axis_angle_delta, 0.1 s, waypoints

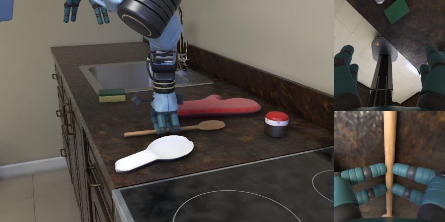R 338 -406 -5, -1 0 -100, 77 64 -1, 5, tips 19 -10 107, 19 11 107, -19 10 107, -19 -11 107. L 470 -69 295, 0 0 -100, 0 -100 0, 112, tips 19 66 131, 19 -66 131, -19 -66 131, -19 66 131. Camera -512 -791 406, 86 38 -34, 41 -91 0

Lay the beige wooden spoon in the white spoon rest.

right position: -2.5 -0.1 3.2; rotation: 0.56 -0.53 0.63 0.6; gripper: 0.0; thumb: 0.0 1.0 -0.7; index: 0.0 -1.4 -1.2; middle: 0.0 -1.4 -1.1; ring: 0.0 1.4 -1.2
left position: 0.0 0.1 0.0; rotation: -0.77 -0.61 -0.18 0.1
